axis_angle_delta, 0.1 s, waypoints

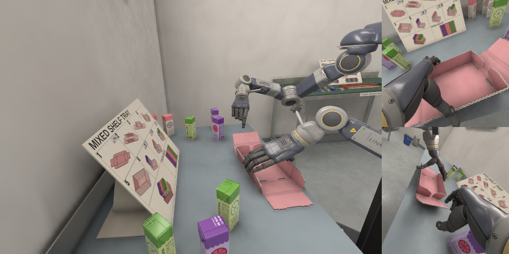R 538 -195 979, 9 27 -96, 29 91 28, 38, tips 15 10 125, 15 83 126, 6 44 74, -9 40 66, -21 39 59. L 521 47 921, 6 -34 -94, -100 -9 -3, 96, tips 15 37 106, 21 -130 107, 4 -130 108, -13 -131 104, -30 -124 85. Base. Camera 774 585 1293, 1 -93 -37, -100 2 -7

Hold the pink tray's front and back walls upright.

right position: -0.6 -1.6 -0.3; rotation: -0.09 0.04 1.00 1.5; gripper: 3.9; thumb: 0.0 0.0 0.0; index: 0.0 0.0 0.0; middle: 0.0 0.0 0.0; ring: 0.0 0.0 0.0; little: 0.0 0.0 0.0
left position: 0.1 0.2 -0.5; rotation: 0.16 -0.96 -0.23 0.8; thumb: -0.8 -0.3 0.1; index: 0.0 0.0 0.1; middle: 0.0 0.0 0.0; ring: 0.0 0.0 0.0; little: 0.0 -0.1 -0.1
base: 0.0 0.0 0.0
